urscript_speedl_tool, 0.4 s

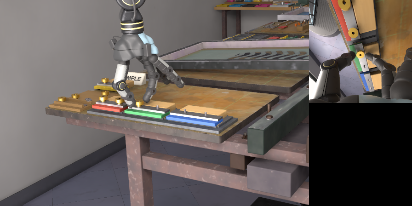R -65 374 1345, 2 100 2, 79 -3 62, 28, tips 0 -27 176, 30 125 157, 0 24 178, -30 124 157. Base. Camera 431, -2 28 96, 100 6 0

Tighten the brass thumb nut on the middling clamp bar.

speedl(in_tool([0.002, 0.001, -0.001, 0.00, -0.01, 0.29]), a=5)
rq_move(228)
set_thumb([0.000, 0.016, 0.000])
set_index([0.000, 0.000, 0.000])
set_middle([0.000, -0.013, 0.000])
set_ring([0.000, 0.000, 0.000])
set_base([0.000, 0.000, 0.000])
